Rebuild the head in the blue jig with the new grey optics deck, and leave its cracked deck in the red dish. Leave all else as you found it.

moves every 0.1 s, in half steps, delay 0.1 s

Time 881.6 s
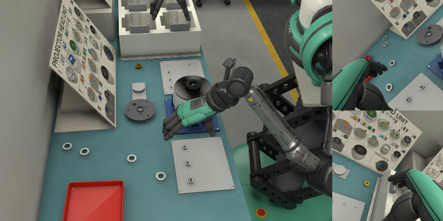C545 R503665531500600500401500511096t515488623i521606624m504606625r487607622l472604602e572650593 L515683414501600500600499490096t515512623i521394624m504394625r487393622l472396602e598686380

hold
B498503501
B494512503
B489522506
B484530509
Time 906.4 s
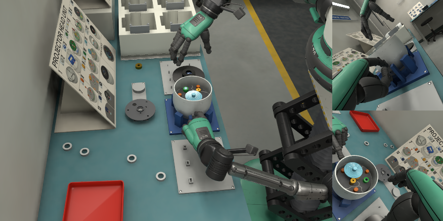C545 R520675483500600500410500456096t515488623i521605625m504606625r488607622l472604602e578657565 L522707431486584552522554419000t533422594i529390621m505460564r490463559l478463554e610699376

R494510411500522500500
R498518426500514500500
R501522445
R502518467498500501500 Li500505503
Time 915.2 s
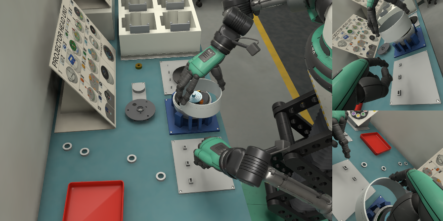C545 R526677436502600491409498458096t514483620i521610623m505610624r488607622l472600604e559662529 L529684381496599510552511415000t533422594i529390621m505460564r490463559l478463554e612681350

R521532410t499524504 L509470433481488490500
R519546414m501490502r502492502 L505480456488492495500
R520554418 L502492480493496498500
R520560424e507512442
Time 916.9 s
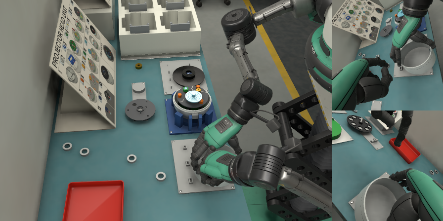C545 R533703404501600491409498458096t516483620i520610622m504610624r487607622l472600604e557661505 L530679370500600500557500418000t533422594i529390621m505460564r490463559l478463554e611676346

hold
R500506500503500503500
R500512500507500505500
R502516499
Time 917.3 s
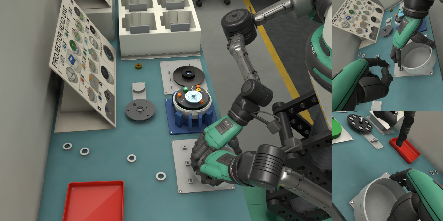C545 R533704404500600493409497458096t516483620i520610622m504610624r487607622l472600604e557661504 L530679370500600500557500418000t533422594i529390621m505460564r490463559l478463554e611676346

R503516500t497524504i498482505r502491502
R501510502501500502500
hold
hold
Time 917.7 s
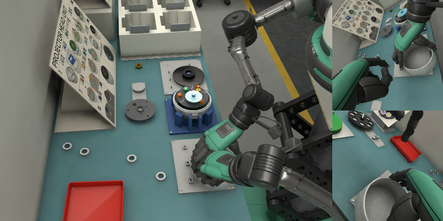C545 R533706404499600495409497458096t516483620i521610623m504610624r487607622l472600604e558661503 L530679370500600500557500418000t533422594i529390621m505460564r490463559l478463554e611676346

hold
R500500500t498512503i499492503m500495501r501495501
R500498500t501500500i500500501m500500501r500500501
Rt500499499i500501499m500501499r500501500l500501499
R500494500t500498499m500501499r500502499l500502499
R500480500t499499499i500502499m500502498r500502498l500503498
R500464500t500498499i500504498m500503498r500503498l500504498
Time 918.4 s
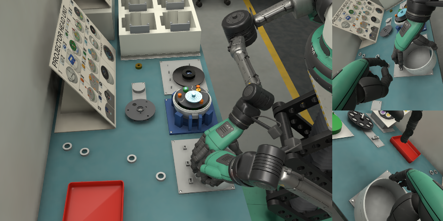C545 R533704404499600495409496458096t516480619i521610623m504612623r487609621l472602603e557661503 L530679370500600500557500418000t533422594i529390621m505460564r490463559l478463554e611676346

R500440500t500493496i500514491m500509494r500511493l500511493e484458500
R500420503t500489493i500515490m500512491r501514490l500511492e476432502
R498410517t499493495i500512491l500510492e476430515
R497414537t499496497i501509493r500507494l500505495e483448533
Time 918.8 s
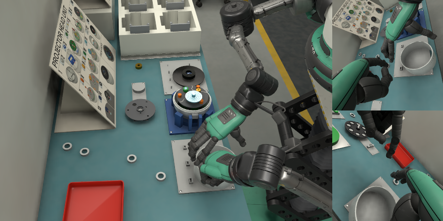C545 R533688406498600494409496458096t516470613i521623616m504623615r488622612l472613596e553649505 L530679370500600500557500418000t533422594i529390621m505460564r490463559l478463554e611676346

R493438566502496499500e489472561
R489468590502494499500t500499499i500500498l499504496e495490588
R486488602502494499500
R486496605503494497500l499504496
